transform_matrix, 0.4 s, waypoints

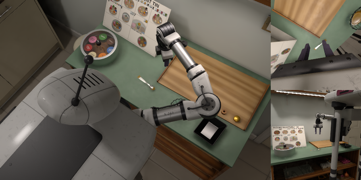R 655 40 191, 0 0 -100, -70 -72 0, 43. Base. Camera 45 -337 1312, 31 32 -89, 58 -81 -9
matrix: 0.718 -0.696 -0.001 0.655 -0.696 -0.718 -0.003 0.040 0.002 0.003 -1.000 0.191; gripper: 0.043
base: 0.000 0.000 0.000

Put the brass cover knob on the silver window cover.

matrix: 0.628 -0.779 -0.001 0.659 -0.779 -0.628 -0.007 -0.115 0.005 0.005 -1.000 0.192
